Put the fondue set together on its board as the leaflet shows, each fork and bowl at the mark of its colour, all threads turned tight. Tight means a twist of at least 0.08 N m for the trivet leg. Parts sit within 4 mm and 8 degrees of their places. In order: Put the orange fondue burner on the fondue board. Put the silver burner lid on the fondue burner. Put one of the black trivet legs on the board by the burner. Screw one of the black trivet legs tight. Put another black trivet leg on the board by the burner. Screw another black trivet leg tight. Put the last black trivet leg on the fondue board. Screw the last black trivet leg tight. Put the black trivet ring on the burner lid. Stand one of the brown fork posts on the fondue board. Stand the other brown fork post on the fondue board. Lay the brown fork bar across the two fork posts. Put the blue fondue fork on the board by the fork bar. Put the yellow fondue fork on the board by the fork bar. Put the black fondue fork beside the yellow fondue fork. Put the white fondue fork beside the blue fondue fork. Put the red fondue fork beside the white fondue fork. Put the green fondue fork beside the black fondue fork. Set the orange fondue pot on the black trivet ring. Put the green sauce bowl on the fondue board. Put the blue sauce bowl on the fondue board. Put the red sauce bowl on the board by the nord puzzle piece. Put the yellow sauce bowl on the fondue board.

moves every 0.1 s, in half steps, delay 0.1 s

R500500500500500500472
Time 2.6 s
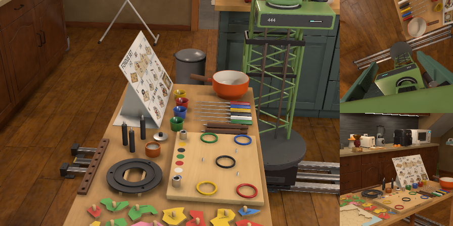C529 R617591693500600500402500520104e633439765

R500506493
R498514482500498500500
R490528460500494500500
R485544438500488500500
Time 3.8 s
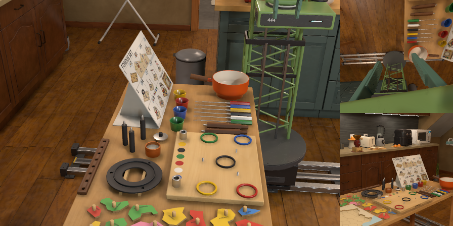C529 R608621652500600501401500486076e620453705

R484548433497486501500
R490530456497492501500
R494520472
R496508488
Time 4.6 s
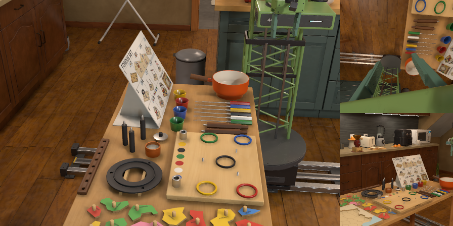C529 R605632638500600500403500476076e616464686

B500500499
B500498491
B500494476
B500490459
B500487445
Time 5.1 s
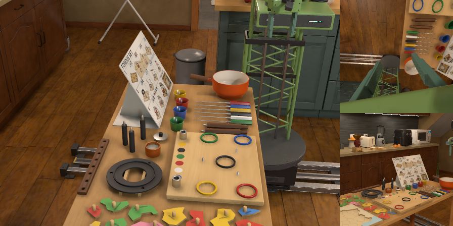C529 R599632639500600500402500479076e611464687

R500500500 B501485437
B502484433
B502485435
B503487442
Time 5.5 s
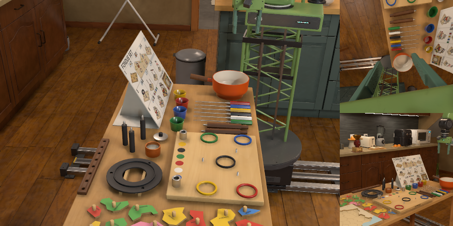C529 R566632648500600500400500497076e586464693

B503490453
R501500498 B502493468
B501497485
hold
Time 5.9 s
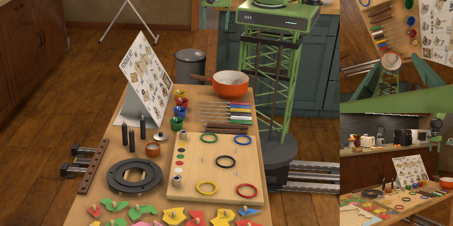C529 R541632660501600500401501512076e568464701

hold
hold
hold
hold
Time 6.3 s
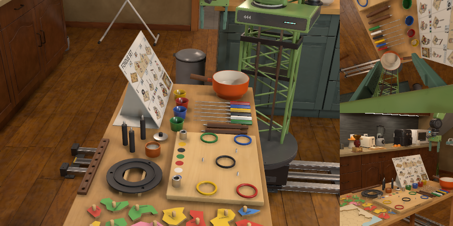C529 R540632660500600500401500512076e567464701

R494508491
R485520476
R471540453
R460554436
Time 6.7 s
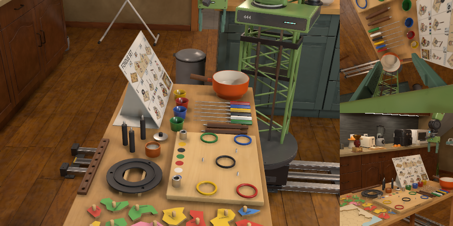C529 R538635656500600500401500512076e566466699

R449568420500496500500
R443576408500490500500
R441580403499480502500
R441580403499470502500
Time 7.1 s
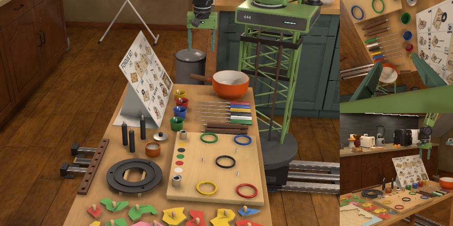C529 R526650638501600501400501507076e555481682

R442580405497462501500
R440580404497456501500
R439580403499454502500
R440580404499454502500
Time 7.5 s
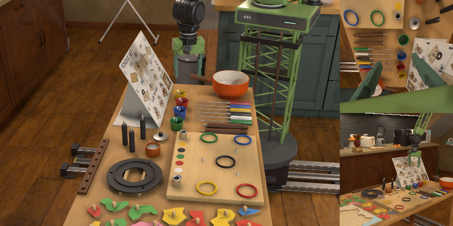C529 R513667617500600501403501477076e545501666

R440580404497458501500
R440578404497460501500
R439578403499464502500
R439578403499468502500
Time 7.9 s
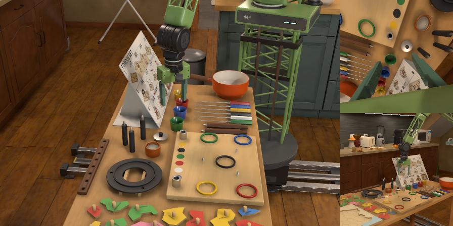C529 R500685596500600501414501448076e536523652

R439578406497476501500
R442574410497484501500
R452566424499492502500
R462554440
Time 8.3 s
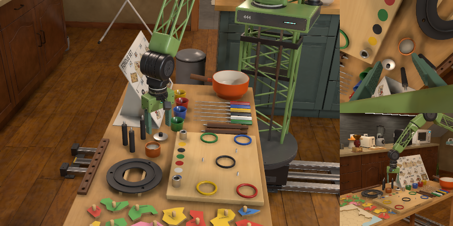C529 R488702577501600501424501436076e530549642

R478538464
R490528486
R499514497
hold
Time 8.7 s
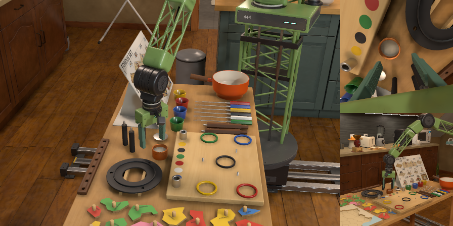C529 R484710571500600501424500435076e527563638

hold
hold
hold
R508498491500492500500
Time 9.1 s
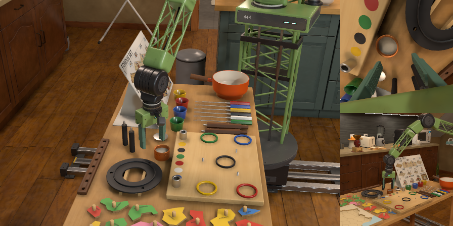C529 R484710570500600500424500435076e527563638

R517494485500484500500
R524494482500466500500
R526494486500452500500
R525498487500448500500
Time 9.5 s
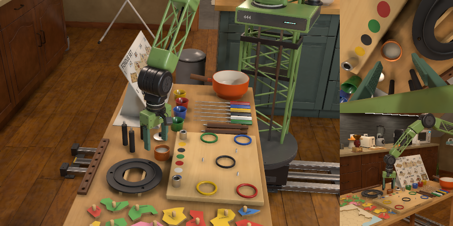C529 R488709567500600500437500422076e530563636

R523502491500452500500
R518506495498466499500
R512504496498480499500
R507502497500490500500
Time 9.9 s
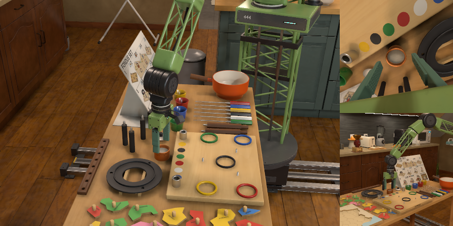C529 R492709566500600500464500407076e533562635

hold
hold
hold
hold
hold
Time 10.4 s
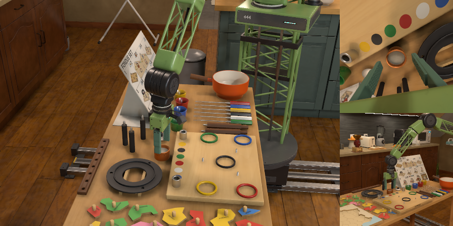C529 R493709565500600500467500406076e533563634

R499510502
R501522503
R501530503
R500530500
R498528499
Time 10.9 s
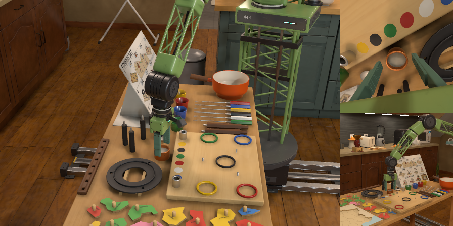C529 R493713566500600500467500406076e533565634

R500522500
R500510500
hold
R500500500500500500460
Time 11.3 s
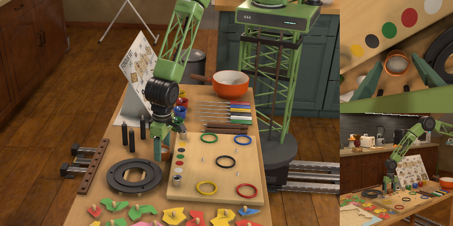C529 R493718566500600500467500406076e532569633

R500500500500500500460
R500500500500500500460
R500500500500500500460
R500500500500500500460
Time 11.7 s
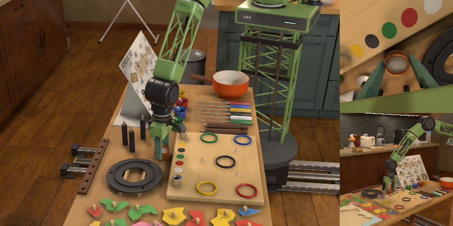C529 R493718566500600500467500406056e532569633

R500500500500500500490
R500500500500500500490
R500500500500500500490
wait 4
R500488500
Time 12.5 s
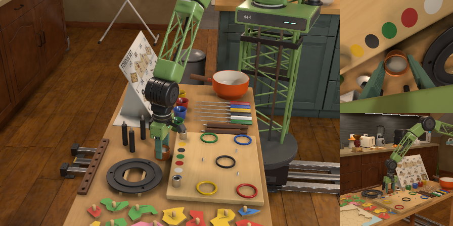C529 R493718566500600500467500406055e532569633

R501478498
R507470497
R516468494500498500500
R535468489500496500500
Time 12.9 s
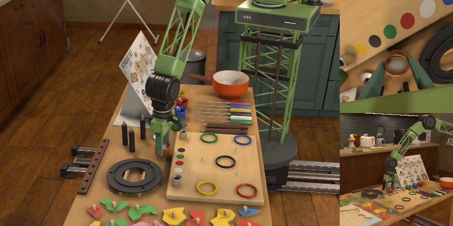C529 R494713565500600500467500406055e533566633

R556468486500492500500
R586468482500488500500
R608470480503484499500
R621476475503482499500
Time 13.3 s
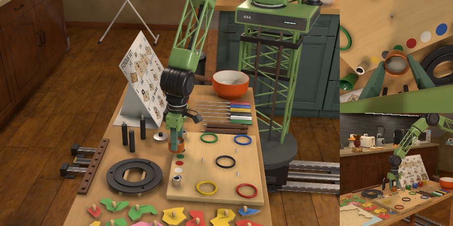C529 R508706562500600499474499404055e541558631

R622484474500482500500
R618492472500482500500
R610498469500484500500
R592510469501490498500
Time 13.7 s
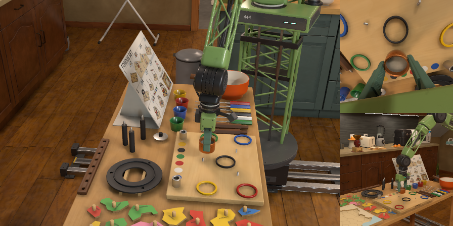C529 R535703556499600500487500401055e559552626

R568514472501494498500
R538516482
R515516491
R504510498498500499500
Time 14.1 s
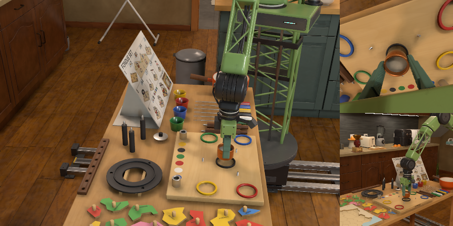C529 R547706551500600501491501400055e569554621

R501504498
R500500500
hold
hold
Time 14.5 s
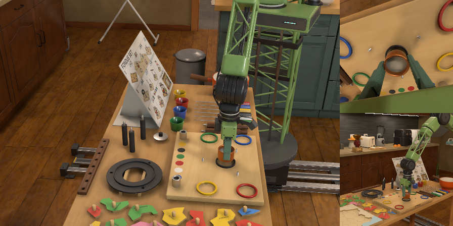C529 R547707550500600500491500400055e569555621

hold
R500512500
R500524500
R501526498
R501518498
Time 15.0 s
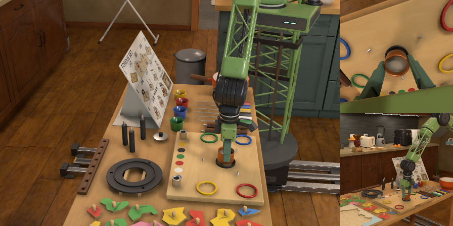C529 R547710550500600500491500400055e569557620

R500508500
hold
hold
R500502500500500500510
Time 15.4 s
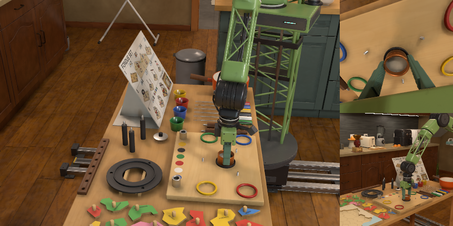C529 R548712550500600500491500400055e569559620

hold
hold
hold
R500492500
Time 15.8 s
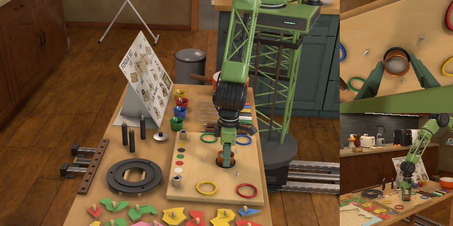C529 R548713550500600500491500400065e569559620

R500480500
R500466500
R500456500
R488462511500500500463
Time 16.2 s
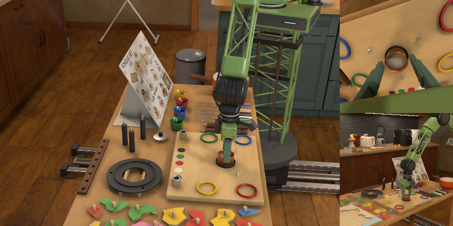C529 R548707550500600500491500400065e569556621

R467476529
R441488550
R421494571
R408498583
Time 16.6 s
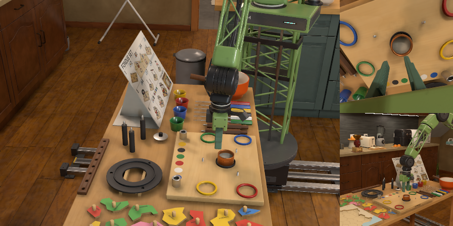C529 R538703558500600500491500400031e564549625

R400500588
R396506588502498501500
R394512586
R396518583
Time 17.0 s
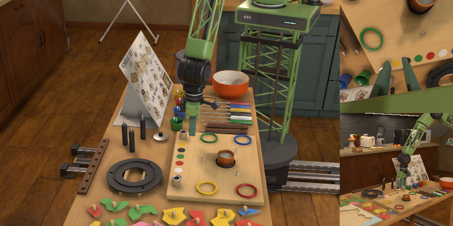C529 R516703577500600500492500400028e548544634

R397522579
R406526565
R421530552
R448530533
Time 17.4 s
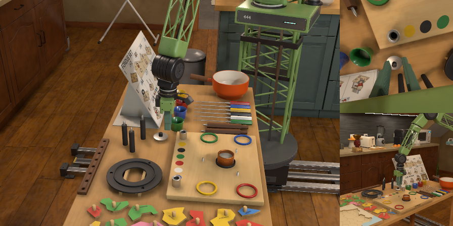C529 R495708593500600500492500400028e530546643

R477528514
R496520502
hold
R500502500
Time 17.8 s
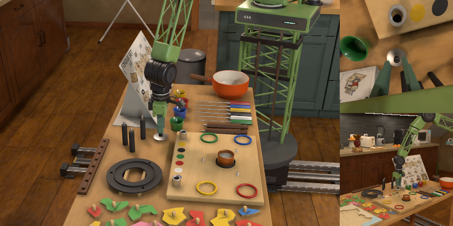C529 R490714596500600500492500400028e524551645

hold
hold
hold
R500510500
R501522498
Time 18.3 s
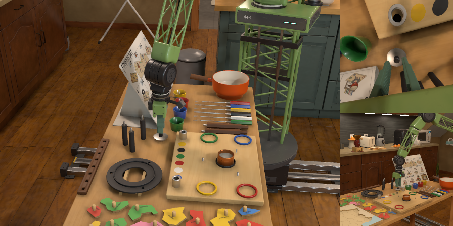C529 R490714596500600500492500400028e524551644

R501528498
R500522500
R500512500
R500504500
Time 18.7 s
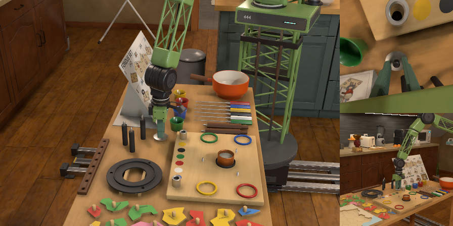C529 R490719596500600500492500400028e524555643

hold
R500500500500500500472
hold
hold
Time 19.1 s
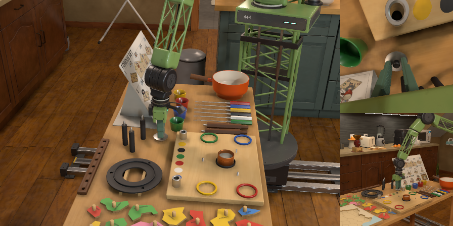C529 R490719596500600500492500400019e524556643

hold
hold
hold
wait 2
R500490500
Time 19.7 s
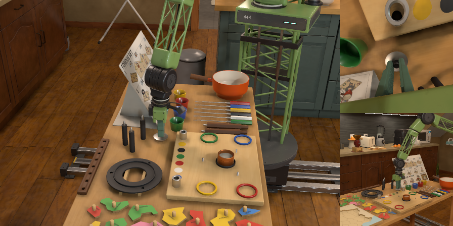C529 R490719596500600500492500400014e524556643

R501478498
R503472488
R507472471500498500500
R519466448500494500500
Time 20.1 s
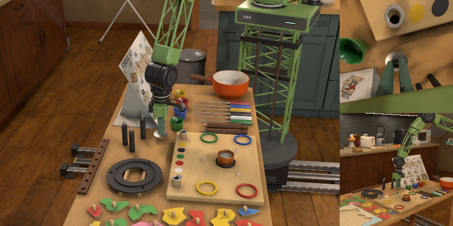C529 R491715594500600500492500400014e525553643

R536458430500492500500
R560452422500490500500
R583454423500488500500
R601460432500486500500
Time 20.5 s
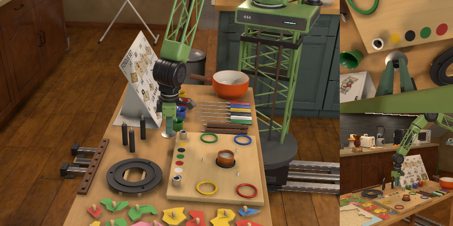C529 R501705579500600500499500400014e534550639

R611468438498484499500
R613478442498484499500
R614486445500486500500
R609496442500488500500
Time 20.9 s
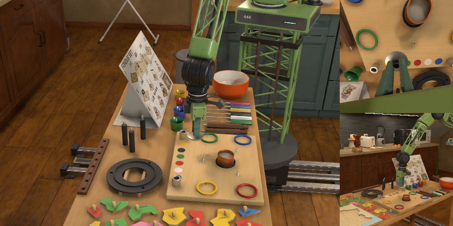C529 R525699566500600500511500401014e551545632

R598498440500490500500
R578504446500494500500
R558508454500496500500
R533512471
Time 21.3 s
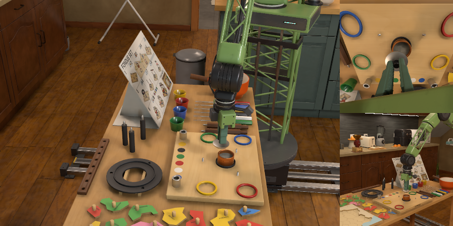C529 R545699553499600500517500401014e567547625

R511514486
R502510497498500499500
hold
hold
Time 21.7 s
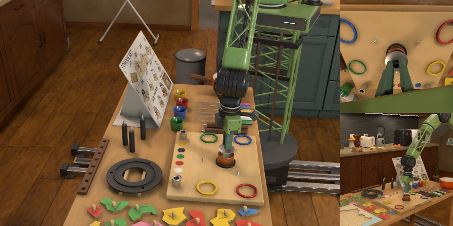C529 R548702550499600500517500402014e570551622

hold
hold
R500510500
R501522498
R501526498
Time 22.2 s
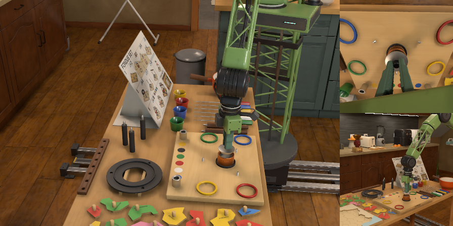C529 R548702550500600500517500402014e570551622

R500520500
hold
hold
R500500500
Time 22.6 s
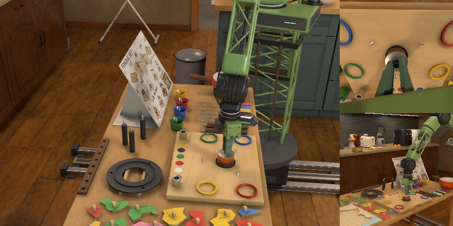C529 R548707550500600500517500402014e570554621

hold
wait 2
R500500500500500500511
hold
hold
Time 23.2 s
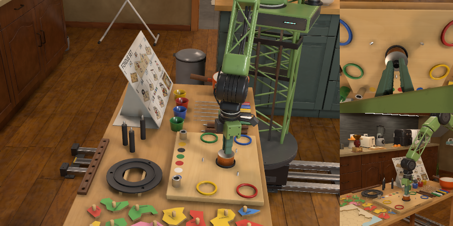C529 R548707550500600500517500402014e570554621

hold
R500494500
R500482500
R496472502
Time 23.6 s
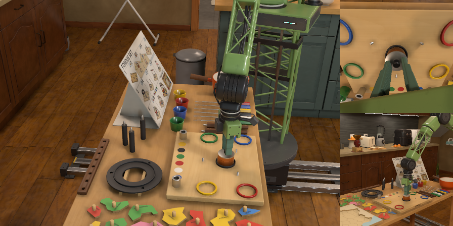C529 R548706550500600500517500402025e570554621

R492466505
R475472517500500500515
R449482531
R422488547
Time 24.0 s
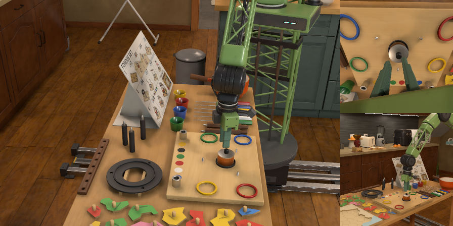C529 R544700553499600500518500402030e568549624

R404488560
R396486566
R392488568
R392488568
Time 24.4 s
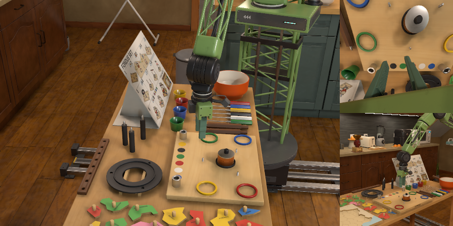C529 R523697566500600499517500402040e554544631

R392486568
R392486568501498498500
R393486567
R395488563
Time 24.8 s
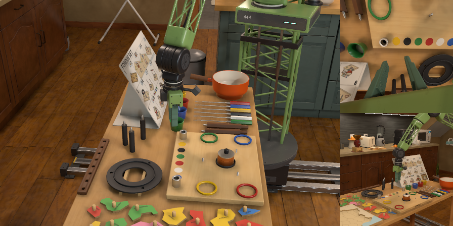C529 R499694581501600500518500402040e538540641

R397488560
R409492553
R425496542
R452506526
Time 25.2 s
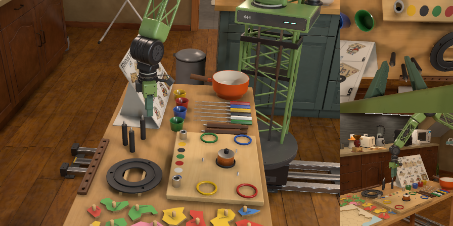C529 R478692594501600500518500402040e523539651

R480516513
R496516502
R501508498
hold
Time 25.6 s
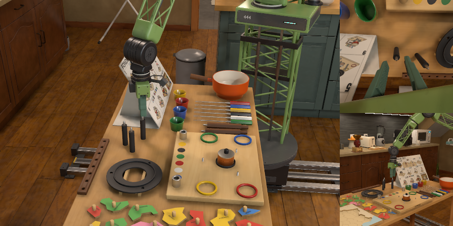C529 R474694596500600500518500402040e519541653

hold
R500500500
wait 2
R500512500
R501526503
R499540502
